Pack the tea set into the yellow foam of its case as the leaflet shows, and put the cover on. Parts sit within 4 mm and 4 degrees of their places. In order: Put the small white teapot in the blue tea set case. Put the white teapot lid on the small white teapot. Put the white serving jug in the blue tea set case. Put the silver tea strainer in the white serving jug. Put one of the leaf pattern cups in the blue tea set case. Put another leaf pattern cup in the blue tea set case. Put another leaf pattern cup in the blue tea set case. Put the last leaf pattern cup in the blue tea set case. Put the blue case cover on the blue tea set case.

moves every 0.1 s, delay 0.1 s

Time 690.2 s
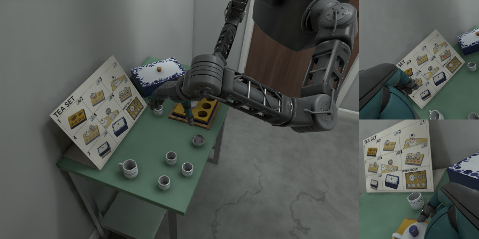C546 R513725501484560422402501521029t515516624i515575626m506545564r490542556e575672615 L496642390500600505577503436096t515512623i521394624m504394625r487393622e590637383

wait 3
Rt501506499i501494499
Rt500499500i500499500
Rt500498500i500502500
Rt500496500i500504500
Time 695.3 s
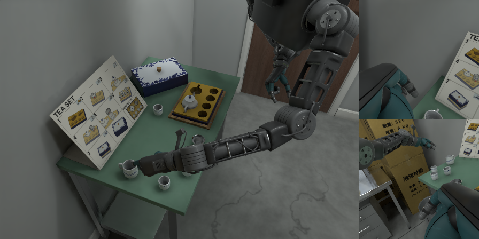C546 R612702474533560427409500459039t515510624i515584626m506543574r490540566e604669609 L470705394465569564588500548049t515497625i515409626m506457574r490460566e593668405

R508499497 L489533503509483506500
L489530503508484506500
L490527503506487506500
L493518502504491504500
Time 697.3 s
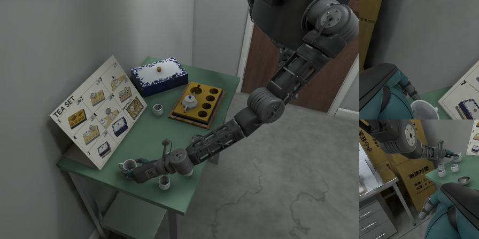C546 R617701472535560428410500456039t515510624i515584626m506543574r490540566e606670607 L452731405438553558568500573033t515487624i515421625m506457573r490460565e574668426

Lt500488499i500515499m500500498r500500498
Lt501479497i502522496m500500497r500500497
Lt500496500i500503500m500500501r500500501
Lt501488499i501510499m500500499r500500499
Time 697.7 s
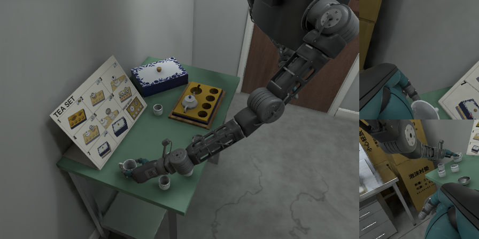C546 R617701472535560428410500456039t515510624i515584626m506543574r490540566e606670607 L452731405438553558568500573031t515486624i515423625m506457572r490460564e574668425

Lt501480497i501518497m500500497r500500497
Lt501478496i502521496m500500497r500500497
Lt501476495i502523495m500500497r500500497
Li503523495m500500497r500500497
hold
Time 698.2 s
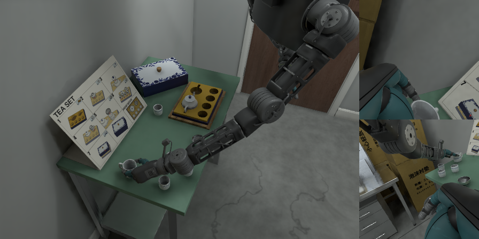C546 R617701472535560428410500456039t515510624i515584626m506543574r490540566e606670607 L452731405438553558568500573030t515485624i514423625m506456569r490459561e574668426

Lm500500497r500499497
L500499500
L501493502500501500500m500500497r500499498
L503485505500502500500
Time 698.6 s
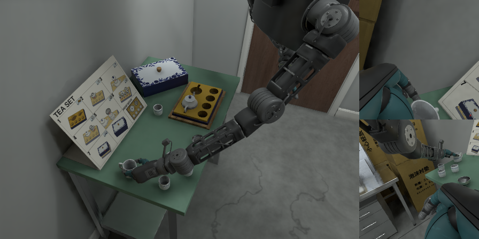C546 R617701472535560428410500456039t515510624i515584626m506543574r490540566e606670607 L453731405438553558568500573030t515484624i515423626m506456565r490459558e574668425

L508478513500506500500m500499498r500499499
L513474524500511500500
L519473534500515500500e530513489
L522475541501517500500e529510490
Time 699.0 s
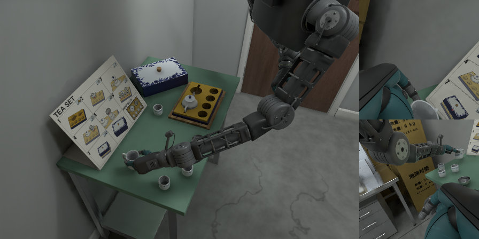C546 R617701472535560428410500456039t515510624i515584626m506543574r490540566e606670607 L457722412445554564576500565030t514484624i515423626m506456563r490458556e583673423

L525478544501519501500
L525480546501519501500
L525482546500519501500
L525484547500519500500
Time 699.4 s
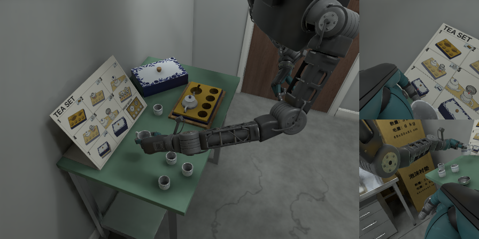C546 R617701472535560428410500456039t515510624i515584626m506543574r490540566e606670607 L467713431462553576590500545030t514484624i515423626m506455563r490457556e594677420

L525486546501519500500
L525487547501519500500
L525488548501519500500
L525490548500519500500
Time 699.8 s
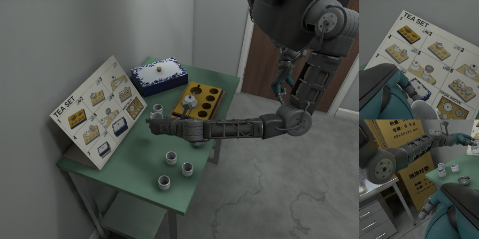C546 R617701472535560428410500456039t515510624i515584626m506543574r490540566e606670607 L478707451483553583598500520030t514484624i515423626m506455563r490457556e599679420

L525491548500518500500
L525492549501518501500
L525494549501518500500t503477496r500499499
L525495549500519500500
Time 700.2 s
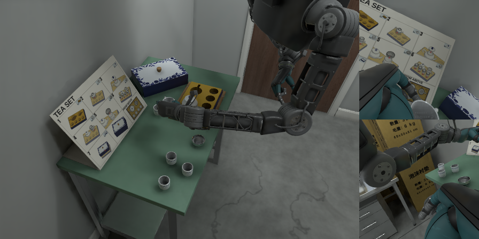C546 R617701472535560428410500456039t515510624i515584626m506543574r490540566e606670607 L489704471505553585600500495030t514484624i515423626m506455563r490457556e601680421

L525496549500519500500
L526498549500519500500
L526500550500518500500
L525502551501518500500e488498507
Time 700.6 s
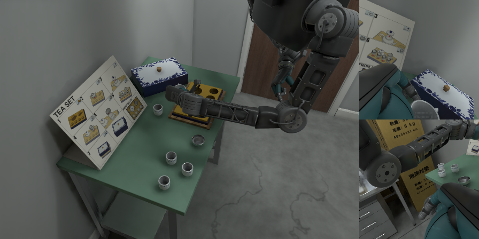C546 R617701472535560428410500456039t515510624i515584626m506543574r490540566e606670607 L501703491527553580595500468030t515485624i515423626m506455563r490457556e599681425

L525505550501518500500e485496505
L525509548500518500500e484497510
L525513547500518500500
L523518545500517500500
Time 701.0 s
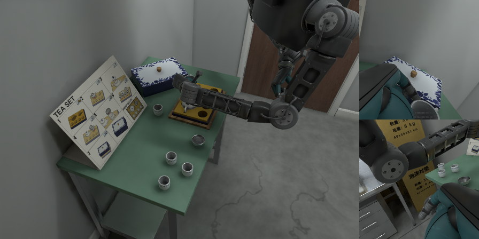C546 R617701472535560428410500456039t515510624i515584626m506543574r490540566e606670607 L512705511546553571584500446030t515485624i515423626m506455563r490457556e593680429

L518523536500515500500
L512526525500512500500
L507524514500509500500
L503518507500505500500
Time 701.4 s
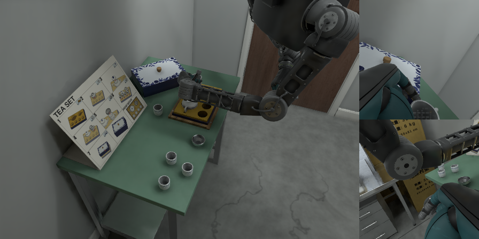C546 R617701472535560428410500456039t515510624i515584626m506543574r490540566e606670607 L519715525559553561571501430030t515485624i515423626m506455563r490457556e587680438

L500510502499502500500
L500504500
hold
hold
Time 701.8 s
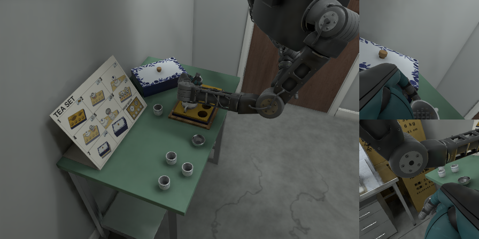C546 R617701472535560428410500456039t515510624i515584626m506543574r490540566e606670607 L520719526561553559569500428030t515485624i515423626m506455563r490457556e585680441

L499504499501499499500
L498508498502499498500
L499512499
L499513500
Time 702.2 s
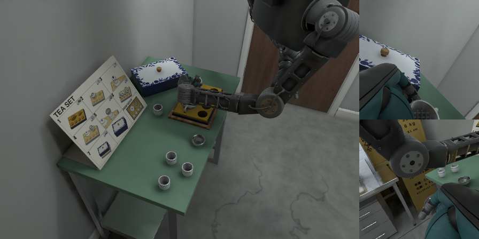C546 R617701472535560428410500456039t515510624i515584626m506543574r490540566e606670607 L519721525562551560570500428030t515485624i515423626m506455563r490457556e585680442

L500514500
L500513500
L500511500
L499508500e496498499
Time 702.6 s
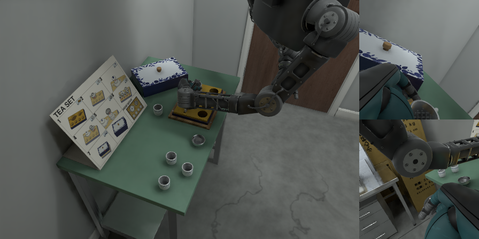C546 R617701472535560428410500456039t515510624i515584626m506543574r490540566e606670607 L519726525562551560570500428030t515485624i515423626m506455563r490457556e584680444

Le496498497
hold
hold
L501501500
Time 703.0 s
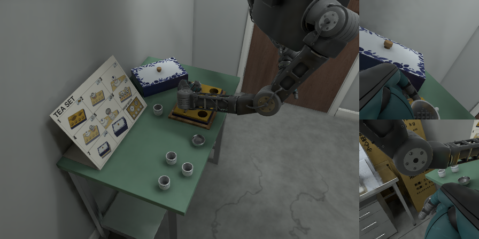C546 R617701472535560428410500456039t515510624i515584626m506543574r490540566e606670607 L519728525562551560570500428030t516485625i515423626m506455563r490457556e583679444

Lt501482497i501518497
Lt500494499i500506499
Lt500501500i500499500
Lt500503500i500497500
Lt500505500i500495500
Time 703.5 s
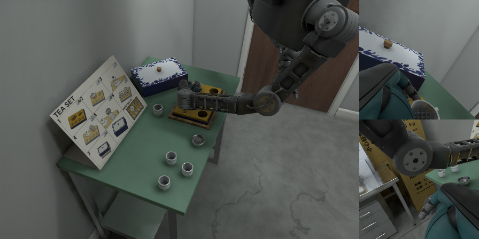C546 R617701472535560428410500456039t515510624i515584626m506543574r490540566e606670607 L519728525562551560570500428032t516486624i515422626m506455563r490457556e583679444

Lt499508500i500492500m500501505r500502504
Lt499505500i500494500m500500506r500503506
Li500497500m500500506r500502507
Lm500500506r500501506
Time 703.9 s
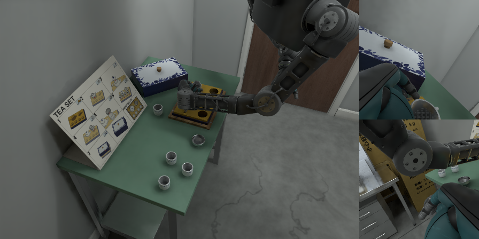C546 R617701472535560428410500456039t515510624i515584626m506543574r490540566e606670607 L519728525562551560570500428043t515493625i515414626m506456567r490459559e583679444

Lm500501505r500500504
L500499500r500500503
Lt500499500i500501500
hold
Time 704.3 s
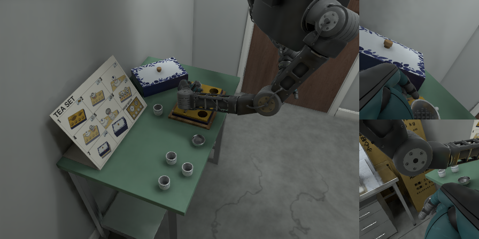C546 R617701472535560428410500456039t515510624i515584626m506543574r490540566e606670607 L519728525562551560570500428043t515493624i515414626m506457573r490459565e583679444

hold
L497490494
L495480486500499500500t500507500i500493500
L494473470500493500500i500492500
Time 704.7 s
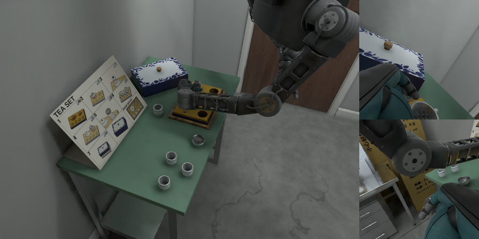C546 R617701472535560428410500456039t515510624i515584626m506543574r490540566e606670607 L519725524562551560570500428042t515492624i515414626m506457574r490459566e583679443

L496474457500486500500
L501480447500482500500
L504485443500481500500t500501500
L505491442500480500500
